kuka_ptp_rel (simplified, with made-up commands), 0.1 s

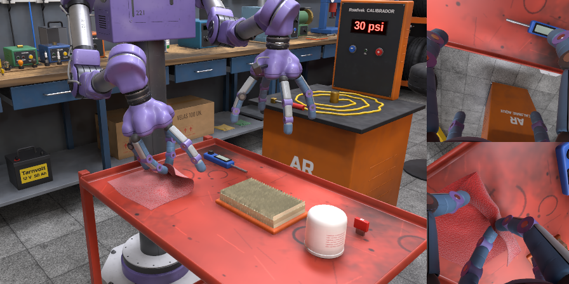R joints 30 9 80 73 -131 28, 666 -257 868, 11 28 -95, 91 36 21, 167, tips 0 -72 179, 8 0 177, 0 114 177, -12 0 180. L joints 58 -19 47 40 -134 131, 736 39 970, 0 0 -100, -38 -92 0, 195, tips 0 110 179, 110 0 179, 0 -110 179, -110 0 179. Camera 1544 -686 1287, -79 51 -35, 55 84 0

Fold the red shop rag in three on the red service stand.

R: PTP_REL {A1 0.04, A2 -0.71, A3 0.14, A4 -2.14, A5 -0.59, A6 2.95}
R: GRIP(167.6)
L: PTP_REL {A1 0.05, A2 -0.02, A3 -0.11, A4 -0.07, A5 0.08, A6 -0.02}
